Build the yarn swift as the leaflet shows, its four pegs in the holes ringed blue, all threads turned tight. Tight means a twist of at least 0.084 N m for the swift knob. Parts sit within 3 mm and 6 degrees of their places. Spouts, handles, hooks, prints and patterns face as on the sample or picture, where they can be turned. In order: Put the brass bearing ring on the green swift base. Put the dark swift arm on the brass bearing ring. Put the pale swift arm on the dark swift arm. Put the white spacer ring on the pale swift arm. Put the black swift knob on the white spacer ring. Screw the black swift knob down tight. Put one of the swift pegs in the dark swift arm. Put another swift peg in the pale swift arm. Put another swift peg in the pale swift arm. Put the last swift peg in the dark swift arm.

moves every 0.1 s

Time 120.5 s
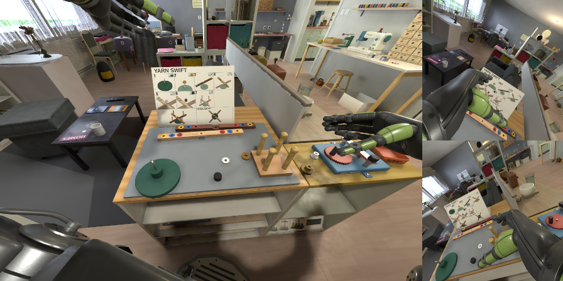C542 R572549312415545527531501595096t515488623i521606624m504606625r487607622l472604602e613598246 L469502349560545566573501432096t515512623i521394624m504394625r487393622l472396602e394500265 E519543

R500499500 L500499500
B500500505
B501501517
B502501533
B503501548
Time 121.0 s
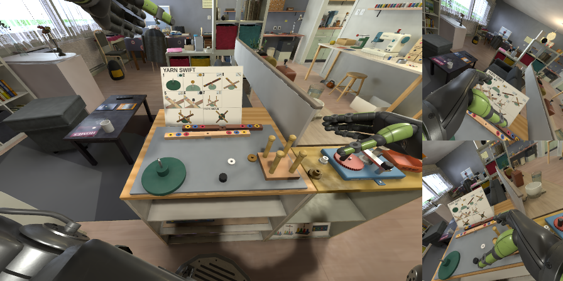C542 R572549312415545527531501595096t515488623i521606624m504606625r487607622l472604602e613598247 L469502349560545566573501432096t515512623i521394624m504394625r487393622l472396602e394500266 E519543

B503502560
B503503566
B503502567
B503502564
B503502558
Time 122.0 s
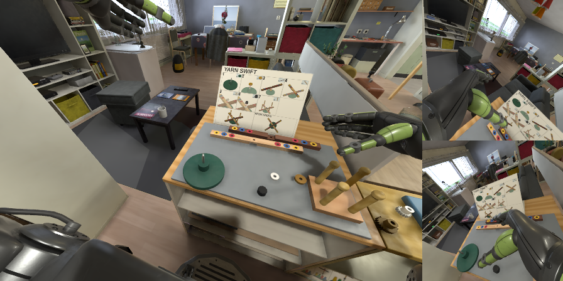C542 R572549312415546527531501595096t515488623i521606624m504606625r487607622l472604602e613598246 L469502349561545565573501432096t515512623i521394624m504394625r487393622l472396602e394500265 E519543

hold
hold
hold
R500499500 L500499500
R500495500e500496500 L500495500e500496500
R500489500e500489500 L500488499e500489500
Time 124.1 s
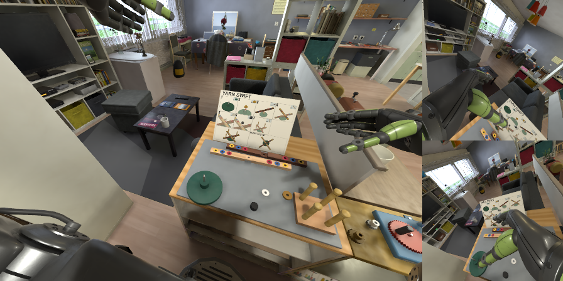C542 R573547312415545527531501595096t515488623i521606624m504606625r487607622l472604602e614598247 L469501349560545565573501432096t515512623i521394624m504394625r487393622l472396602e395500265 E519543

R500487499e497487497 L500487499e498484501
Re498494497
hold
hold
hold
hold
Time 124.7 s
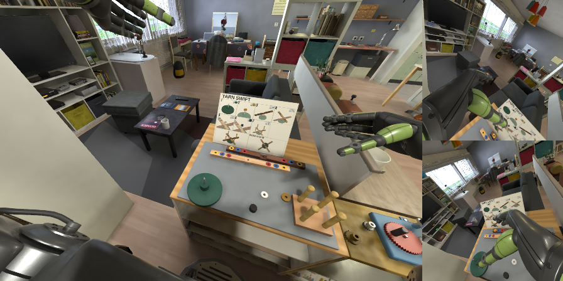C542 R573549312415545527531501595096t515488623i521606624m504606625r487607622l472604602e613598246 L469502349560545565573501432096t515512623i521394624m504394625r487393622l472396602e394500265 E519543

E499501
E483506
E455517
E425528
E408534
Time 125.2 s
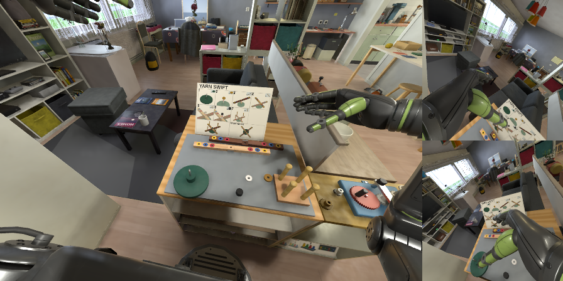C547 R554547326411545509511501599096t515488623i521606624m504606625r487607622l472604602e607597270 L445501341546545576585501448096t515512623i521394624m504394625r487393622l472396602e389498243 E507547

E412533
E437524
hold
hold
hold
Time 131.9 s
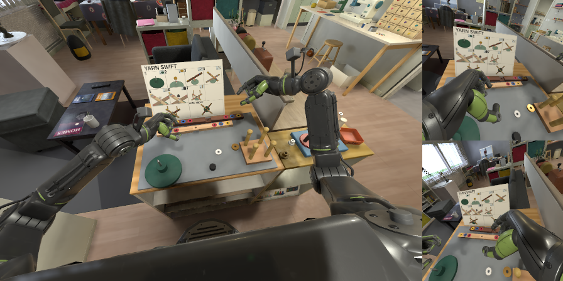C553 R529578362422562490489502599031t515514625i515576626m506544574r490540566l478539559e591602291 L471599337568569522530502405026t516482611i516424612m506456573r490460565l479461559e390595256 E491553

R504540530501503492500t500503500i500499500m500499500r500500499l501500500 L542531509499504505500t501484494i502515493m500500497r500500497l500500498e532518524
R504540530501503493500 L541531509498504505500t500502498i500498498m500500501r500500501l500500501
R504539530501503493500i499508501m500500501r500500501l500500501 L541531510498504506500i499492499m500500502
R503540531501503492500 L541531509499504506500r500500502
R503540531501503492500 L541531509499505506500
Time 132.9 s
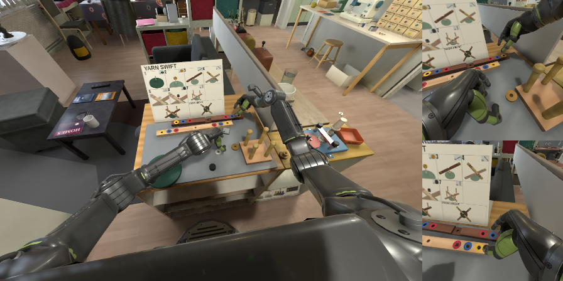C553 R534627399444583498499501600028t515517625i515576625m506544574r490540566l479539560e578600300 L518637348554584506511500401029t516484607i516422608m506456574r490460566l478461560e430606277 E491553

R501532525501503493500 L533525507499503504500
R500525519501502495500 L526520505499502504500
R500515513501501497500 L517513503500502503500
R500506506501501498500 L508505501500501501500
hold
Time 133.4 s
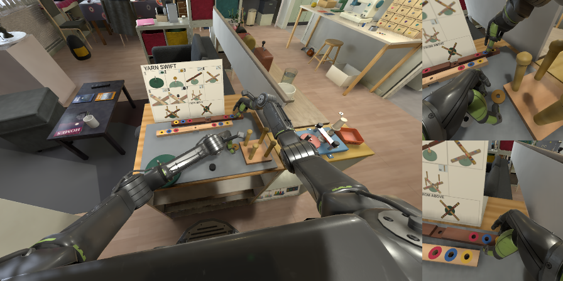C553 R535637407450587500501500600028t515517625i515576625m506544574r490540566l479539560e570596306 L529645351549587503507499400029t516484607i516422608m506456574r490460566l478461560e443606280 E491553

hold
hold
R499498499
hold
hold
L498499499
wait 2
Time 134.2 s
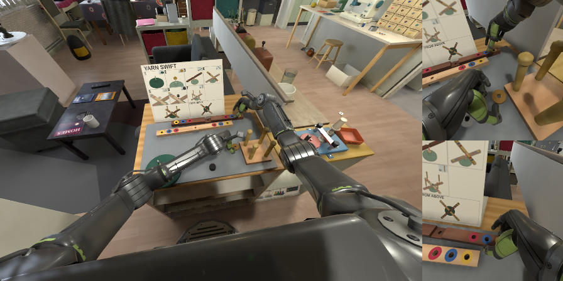C553 R535637407450587501501500600028t515517625i515576625m506544574r490540566l479539560e570596306 L528645351549587503508499400029t516484607i516422608m506456574r490460566l478461560e443606280 E491553

hold
L502503499
L505507499e506499502
L508511499e507496505
L509513500e507493507
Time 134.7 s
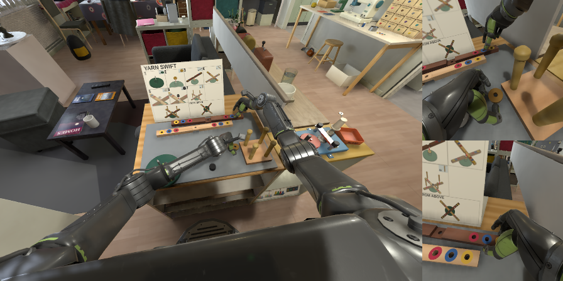C553 R535637407450587501501500600028t515517625i515576625m506544574r490540566l479539560e570596306 L531649351549587503508499400029t516484607i516422608m506456574r490460566l478461560e445605281 E491553

L507511501e507494506
L504507500e505496504
L501503499e503497502
Le501498501
hold
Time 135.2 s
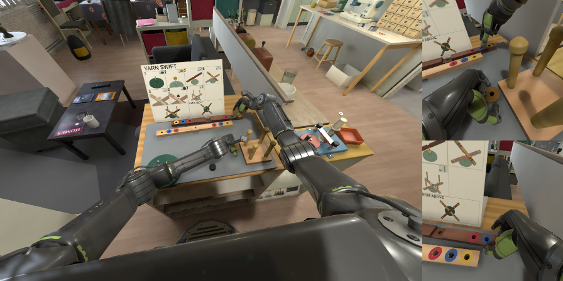C553 R535637407450587501501500600028t515517625i515576625m506544574r490540566l479539560e570596306 L533652352549587503508500400029t516484607i516422607m506457574r490460566l478461560e447604283 E491553

hold
L500500499t501488499i501512500
L500501500e500496504
Lt501492500i501506500
Lt500501500i500499499m500500499r500500499l501500499
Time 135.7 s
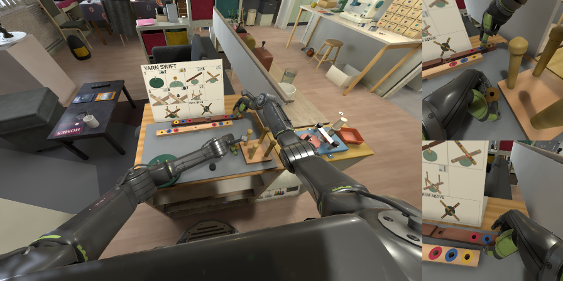C553 R535637407450587501501500600028t515517625i515576625m506544574r490540566l479539560e570596306 L533652352549587504508500400020t516478607i517429608m506457574r490460566l478461560e446602284 E491553

Lt500498499i500502498m500500497r500500497l501500497
Lt500497498i501504498
Lm500500497r500500497l501500497
Lt500494499i501506499m500500497r500500497l501500498
Lm500500497l500500498
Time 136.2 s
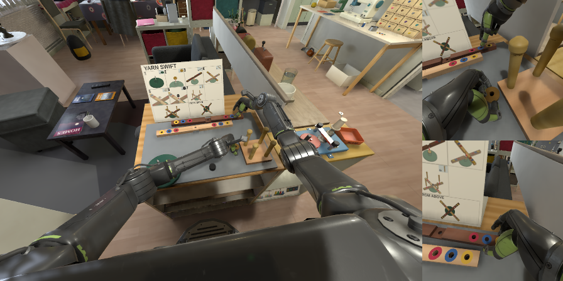C553 R535637407450587501501500600028t515517625i515576625m506544574r490540566l479539560e570596306 L533652352549587503508499400020t517478606i517429607m506456569r490460562l479461556e446603284 E491553

Lt500494499m500500497r500500497l500500498
L498498498t500493498i501506498m500500497l500500498
L493489497i501507498m500500497r500499497l500499498
L487479495i501506498m500500497l500499498
L476470490t500495499r500499498l500499498
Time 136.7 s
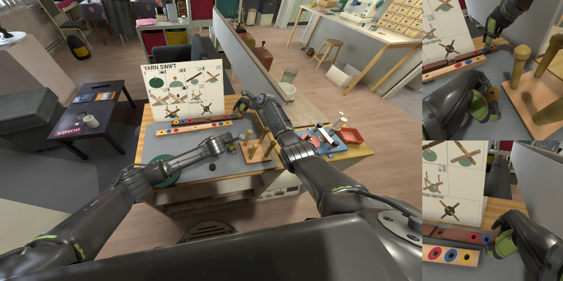C553 R535637407450587501501500600028t515517625i515576625m506544574r490540566l479539560e570596306 L529647350549587503508499400020t517477606i517429607m506456565r490459558l479460552e442602284 E491553

L466467486i500505499m500499498e460494499
L459470484r499499499l500499499e455492496
L456475482t501494498i501506498e454492492
L455481481500501500500t500493498i501507497r500499499e454492488
L454484481r500499499e454491484
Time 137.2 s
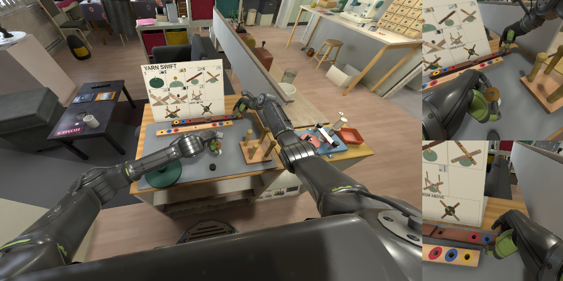C553 R535637407450587501501500600028t515517625i515576625m506544574r490540566l479539560e571596306 L506634341549587504508500400020t516477606i517429608m506455563r490458557l478459551e419599280 E491553

L452486482t501493498e455490480
L452488481r500499499e455488477
L451489480e456485474
L451490481e457482472
L452490481e459479470
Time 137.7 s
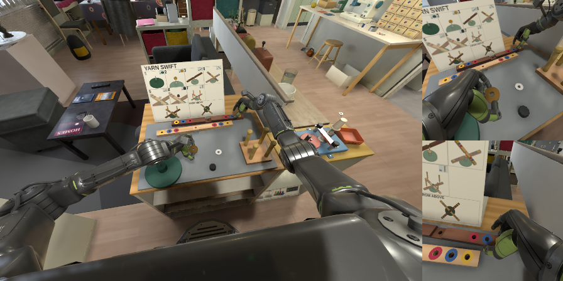C553 R535637407450587501501500600028t515517625i515576625m506544574r490540566l479539560e571596306 L480628331549587503507500400020t517477606i517429607m506455563r490457556l478459551e395592266 E491553

L452490481e462477467
L452490481e465473465
L453491481e468470464
R500499499 L456492482e473470464
L460493484e479472467
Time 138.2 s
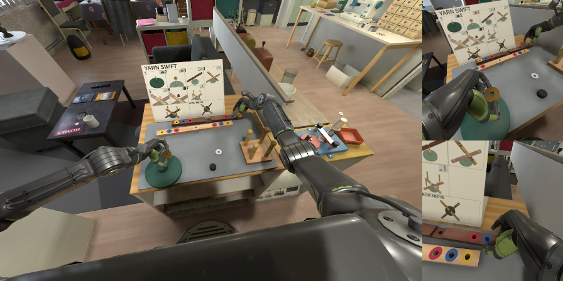C553 R535637407450587501501500600028t515517625i515576625m506544574r490540566l479539560e571596306 L455624321550587503507499400020t517477606i517429607m506455563r490457556l478459551e376577246 E491553

L470498488e486479475
L479503492500500500500
L490503496
L498501498
hold
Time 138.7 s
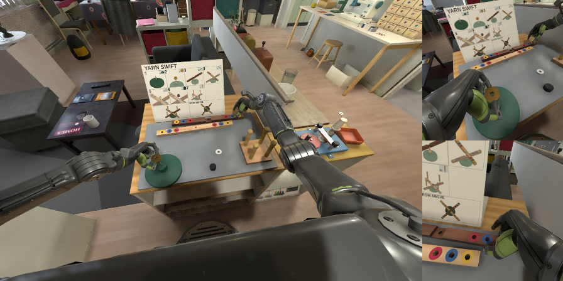C553 R535637407450587501501500600028t515517625i515576625m506544574r490540566l479539560e571595307 L447625318550587503507499400020t517477606i517429607m506455563r490457556l478459551e372571237 E491553

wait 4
L502498499
hold
hold
hold
L501502499
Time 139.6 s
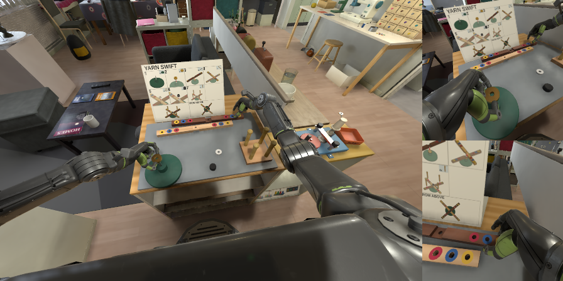C553 R535637407450587501501500600028t515517625i515576625m506544574r490540566l479539560e571595306 L448625318550587503507499400020t517477606i517429607m506455563r490457556l478459551e372571238 E491553

L500506499
L500509499
L501511499
L501512499
L500512499
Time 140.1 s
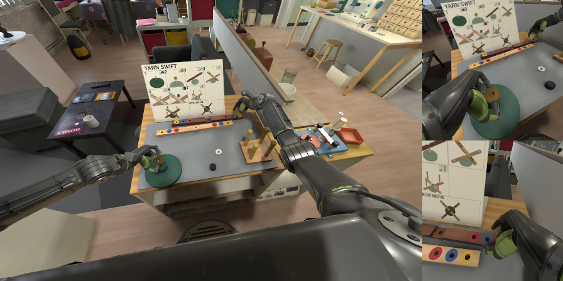C553 R535637407450587501501500600028t515517625i515576625m506544574r490540566l479539560e571595306 L448630318550587503507499400020t517477606i517429607m506455563r490457556l478459551e373573238 E491553

L500512499
L501511499
L501511499
L501510499
L500508499
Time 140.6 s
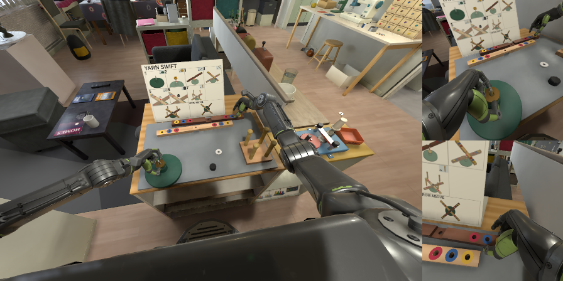C553 R535637407450587501501500600028t515517625i515576625m506544574r490540566l479539560e571595306 L448636318550587503507499400020t517477606i517429607m506455563r490457556l478459551e374577238 E491553

L500505499
L501502499
hold
hold
Lt500493498i501507498
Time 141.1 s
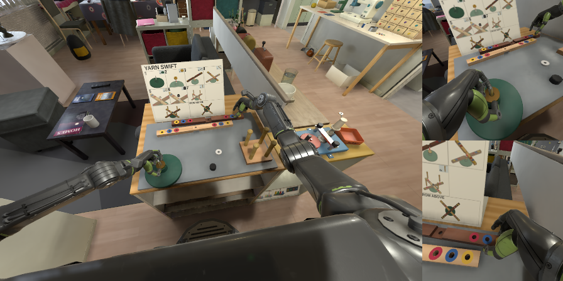C553 R535637407450587501501500600028t515517625i515576625m506544574r490540566l479539560e571595306 L448639318550587503507499400020t517477606i517429607m506455563r490457556l478459551e375577238 E491553

Lt500495503i500503505
Lt501504512i498491515m500500503r500500501
Lt500519517i497473516m500501507r500501504l500501501
L501503498t499528514i497466511m500501509r500502507l501501503
Lt500528505i501477501m500501508r500502508l500501505
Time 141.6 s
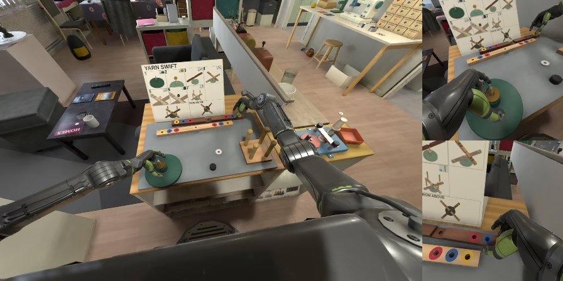C553 R535637407450587501501500600028t515517625i515576625m506544574r490540566l479539560e571595307 L448639318550587503507499400049t516494624i513403625m506456569r490458560l478459552e375577238 E491553

Lt500516499i502492499m500500505l500501504
Lt499508498i501498499r500501503
Li500497499r500500502l500500502
L501498499t499494501i500504500l501501503
L503491501500499501500t500483501i500512500
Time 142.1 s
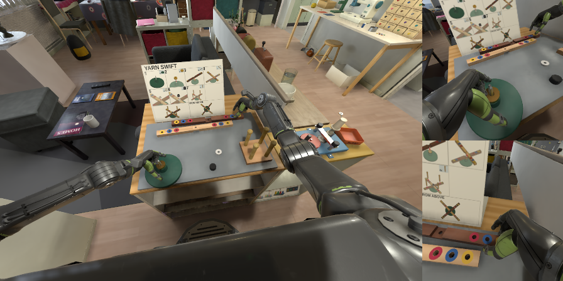C553 R535637407450587501501500600028t515517625i515576625m506544574r490540566l479539560e571595307 L448639318550587503507499400068t515510623i515399625m506456574r490460566l478460558e375577238 E491553

L506482504500498501500i500511500
L516481513500497502500t500488500i500507499l500500501
L526485523500497503500t500487500i500509499
L527490531499496503500t500488500i500512500e519516539
R500499500 L521494536499496503500t500495500i500512500
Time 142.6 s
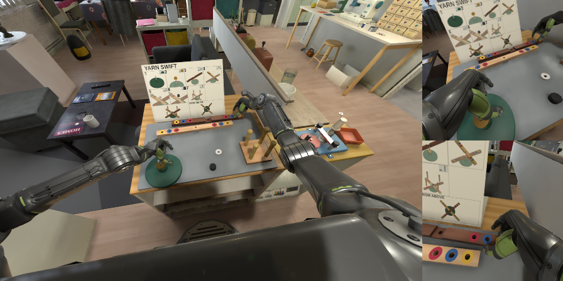C553 R535637407450587501501500600028t515517625i515576625m506544574r490540566l479539560e571596307 L458631330545589505514499401032t515485624i515419625m506456574r490460566l479461560e380583250 E491553

R500499500 L514498539500496503500t500497500i500505500
L508501540500496502500t500498500i500503500
L504502541500496502500
L502503541500496503500t500499500i500503500
L500504541500496503500t500495499i500508499m500500498r500500498l500500499
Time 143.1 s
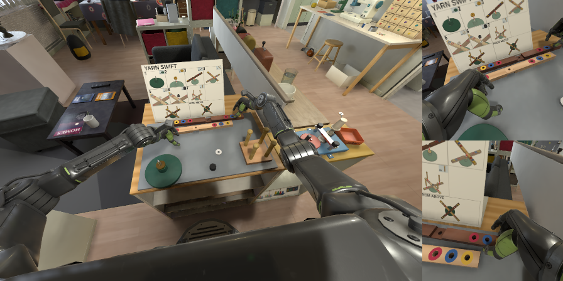C553 R535637407450587501501500600028t515517625i515576625m506544574r490540566l479539560e571595306 L461633353541591507521498402027t515483624i515425625m506456574r490460566l479461560e392587267 E491553

L499505542500496503500t500499500i499500500m500500499r499500500l501500500e522498527
L498504542500496503500i500498500m500500501e524496527
R500498499 L498504541500496503500m500500501r500500501l500500501e526496526
L497504541501496502500e528496526
L497505541501496502500
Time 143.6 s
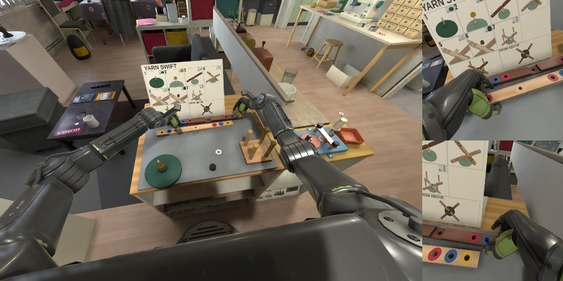C553 R535637407450587501501500600028t515517625i515576625m506544574r490540566l479539560e570595306 L459636376536593509527499404027t515482624i515424625m506457574r490460566l478461560e405585282 E491553

R500498499 L498505539500496503500
R500499499501501500500 L498504536500497503500
L498502528501497502500
L498501520
L498500510501499501500
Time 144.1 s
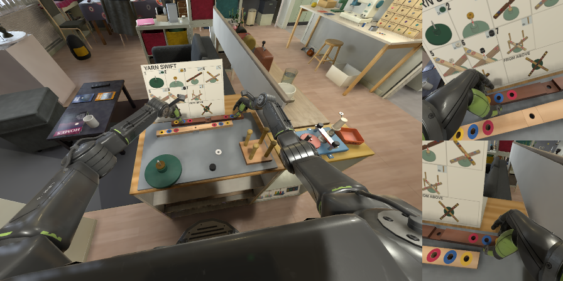C553 R535637407450587502502499600028t515517625i515576625m506544574r490540566l479539560e570596306 L457639392532594510532499405027t515482624i515424625m506457574r490460566l478461560e421582292 E491553

L499500502
R499498499
hold
hold
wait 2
R499498498
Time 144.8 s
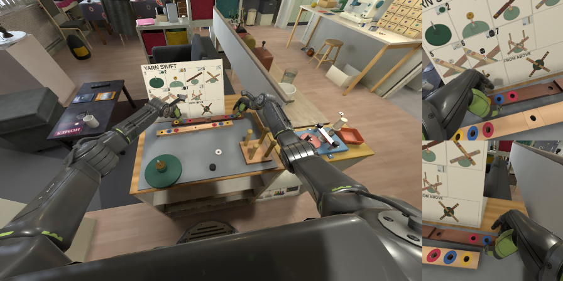C553 R535637407450587502502499600028t515517625i515576625m506544574r490540566l479539560e570596306 L457639393531594511532500405027t515482624i515424625m506457574r490460566l478461560e422582293 E491553

R499497497 L498498498
R499497497
hold
R500498498
hold
R500500498 L500500498
R500504498 L500504498
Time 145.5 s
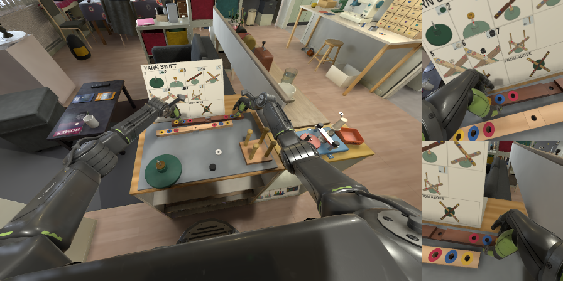C553 R535637407450587502502499600028t515517625i515576625m506544574r490540566l479539560e571596305 L457639393531594511532500405027t515482624i515424625m506457574r490460566l478461560e422582293 E491553

R499509499 L500509498
R499515499499499500500 L499514498499499500500
R499516499 L499516498
R500513499 L499513498
R500507498 L500507498
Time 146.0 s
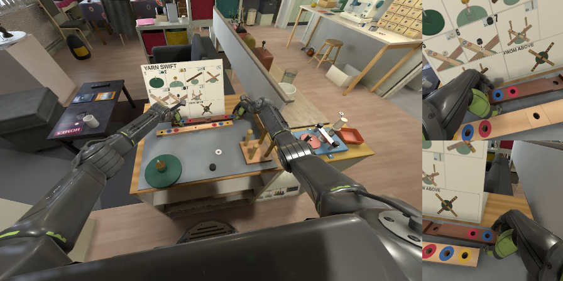C553 R535644407450587500501500600028t515517625i515576625m506544574r490540566l479539560e568595306 L457646393531594510533499406027t515482624i515424625m506457574r490460566l478461560e425584293 E491553

R500502498 L500502498
hold
hold
hold
R499499498t500508499i500495500 L500499498t500494500i500504500
R499500498 L500500498
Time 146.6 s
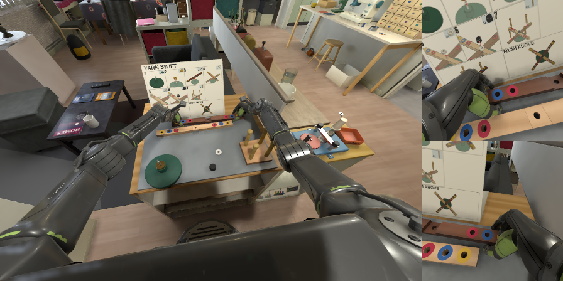C553 R535646407450587501501500600026t515519625i515575625m506544574r490540566l479539560e568595307 L457647393531594510533499406025t515481624i515425625m506457574r490460566l478461560e426584293 E491553

Ri500495500 Li500504500
Rt500504500i500495500 Lt500496500i500504500
Ri500495500 Lt500496500i500504500
Ri500496499 Lt500496500i500505500
Rt501510497i502489497m500500497r500500497l500500498 Lt500496499i500504499r500500499l500500499
Rt502518495i503482495 Lt501489497i501512497m500500497r500500497l501500498
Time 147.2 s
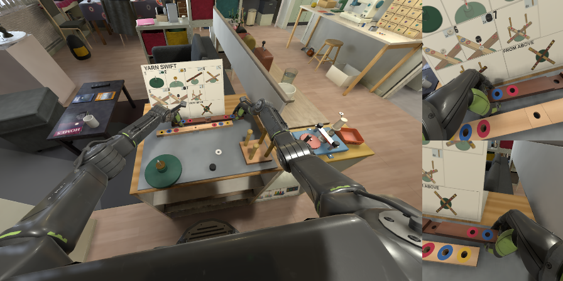C553 R535646407450587501501500600017t515525624i516569625m506544573r490540565l478539559e567595307 L457648393531594510533499406017t515475625i515430625m506457574r490460566l478461559e426585293 E491553

Rt502519495i503482495m500500497r500500497l501500497 Lt502482495i503518495l501500497
Rt501519495i502481495m500500497r500500497 Lt502481495i503519495m500500497r500500497
Rm500500497r500500497l501501498 Lt502480494i502519494m500500497r500500497l501499497
Rm500500497r500500497l501501498 Lm500500497r500500497
Rt502519494m500500497r500500497l500500498 Lm500500497r500500497l501500498
Rm500500497l500500498 Lm500500497r500500497l500500498
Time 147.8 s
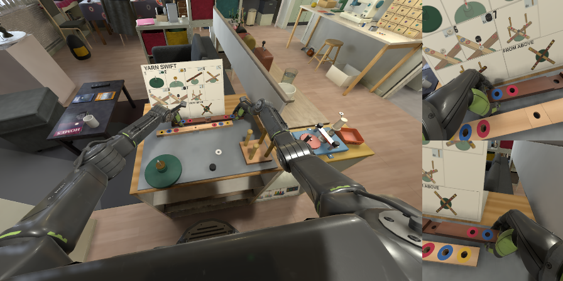C553 R535646407450587501501500600016t515526624i515569625m506544568r490540560l479540555e568595306 L457648393531594510533499406015t515474624i515431625m506457568r490460561l479460555e426585293 E491553

Rm500500497r500501497l500500498
Li503519495m500500497r500499497l500500498
Rt502519495m500501498r500501498l500501498
Lm500499497l500499498
R500493498i503480494m500501498r500501499 L499492498t503480494i503521494r499499499
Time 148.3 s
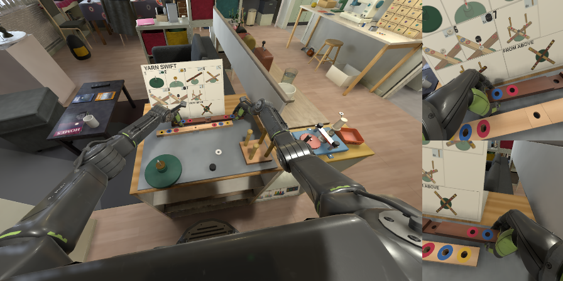C553 R535646407450587501501500600016t515526624i515569625m506545564r490541557l478541552e567596306 L457648392531594510533499406015t515474624i515431625m506456564r490459557l479460552e426585293 E491553

R499484496500501500500t503520494l500501499 L499483497
R496475489500502500500 L495475494501502500500e483491499
R491470478501504500500r499501499 L490471488501504500500m500499500r500499499l500499499
R487470469501505500500 L486470484500505500500
R484470464500506501500 L483471482499506499500
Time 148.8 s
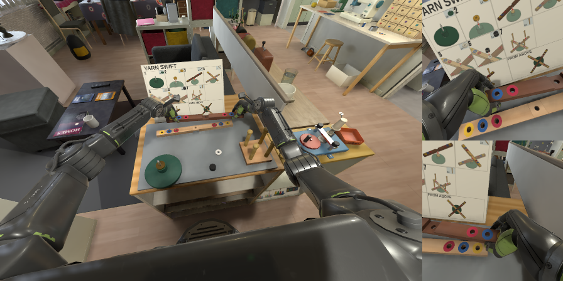C553 R532635399451587504507499600016t516526624i516569625m506545563r490542556l478542551e575603298 L453636388531594509528500404016t515474624i516431625m506455563r490458556l478459551e414581290 E491553

R483470462500507501500 L482472481500507499500
R482472461500507500500 L481473481500508500500
R481475460499507500500 L481476480500508500500
R480478458499507501500 L480478478500507500500
R479481456500507501500 L480482477499507500500
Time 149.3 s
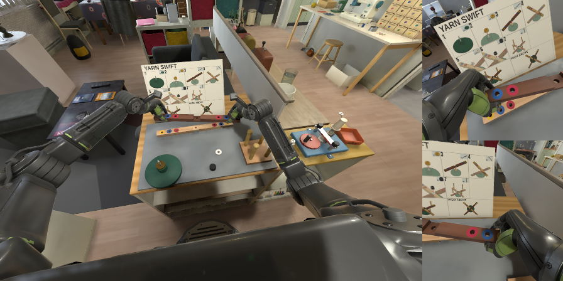C553 R521620375451586511522499598016t516526624i516569625m506545563r490542556l478542551e577612287 L442622377533594504514500401016t515474624i516431625m506455563r490458556l478458551e399577281 E491553

R478484455500507500500 L479485476499508500500e477491483
R477488454499507500500 L479488475500508500500e477492481
R476492454499507500500 L479492475500507500500e479495479
R476495454500507500500 L479495474500507500500e481496479
R476497454500506500500 L480497474500507499500e482495478
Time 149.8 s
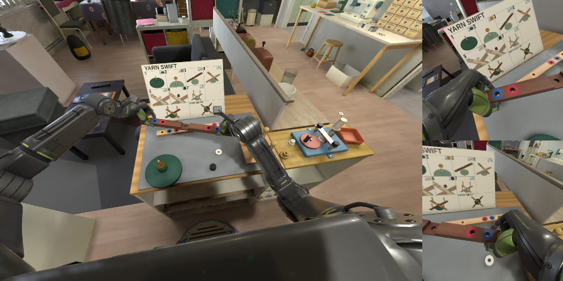C553 R510616353453586518534499594016t516526624i516569625m506545563r490542556l478542551e570620277 L432618364533594500501499400016t515474624i516431625m506455563r490458556l478458551e386573270 E491553

R476498454499506500500e482510484 L480498474500507499500
R476498454499507500500e486506490 L480499473500507500500
R476499454500507500500e484506490 L481499473500507500500
R476499455500507501500e477508485 L482499474499507500500
R476499455499507501500 L482498474499507500500
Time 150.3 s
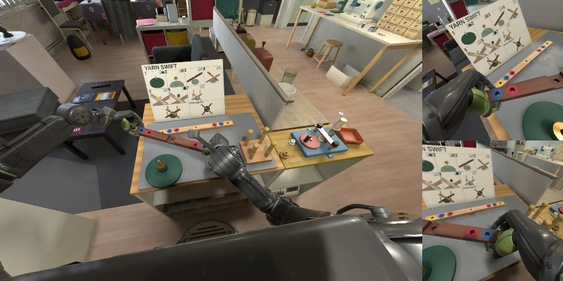C553 R495616326455586525547499588016t516526624i516569625m506545563r490542556l478542551e561624268 L421618349533594494486499401016t515474624i516431625m506455563r490458556l478458551e378571256 E491553

R476499455499507500500e467507476 L482498473500507500500
R476499456499507500500 L483499474500507500500
R477499459500506500500e473502483 L484499475500506500500
R481501466500505500500e480500487 L487500479500505500500
R487506476499504500500t504520494r500501500e488500488 L492505486500504500500
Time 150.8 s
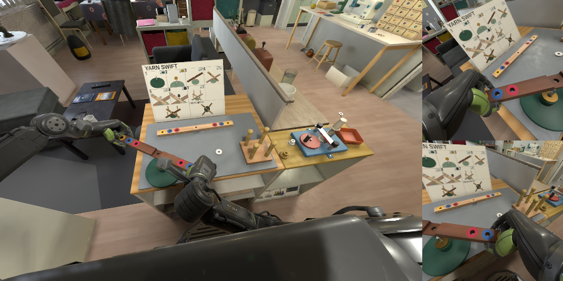C553 R483617305458586529557499582016t515526624i516569625m506545563r490542556l478542551e546627258 L412618336533594491474499403016t515474624i516431625m506455563r490458556l478458551e373568245 E491553

R493507485e495501492 L496506492
R498504494 L499504496
hold
hold
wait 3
R502500500 L502499500
